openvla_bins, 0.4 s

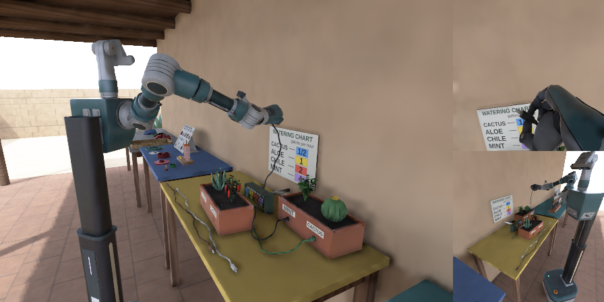R 184 -137 1052, 9 24 97, 88 -48 4, 1, tips 18 34 106, 19 57 107, 7 45 63, -10 43 56, -22 41 51. Base. Camera 626, -1 -97 -23

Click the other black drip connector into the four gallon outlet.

144 136 56 129 142 137 0 128 128 128 128 128 128 128 128 128 128 128 128 128 128 128 128 128 128
